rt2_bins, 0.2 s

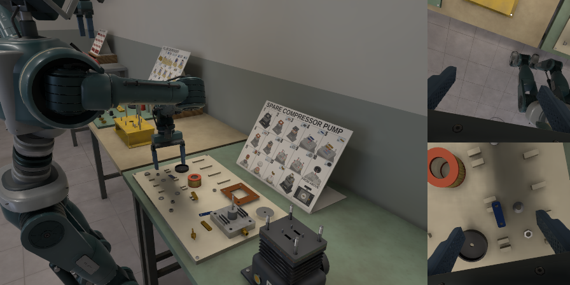R 400 -27 59, -5 -20 -98, -98 18 1, 97. L 283 396 512, 0 0 -100, 0 -100 0, 110. Base. Camera -95 -960 605, 55 73 -40, 80 -60 0

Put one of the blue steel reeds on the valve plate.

0 128 130 124 128 127 129 113 128 128 128 128 128 128 0 128 128 128
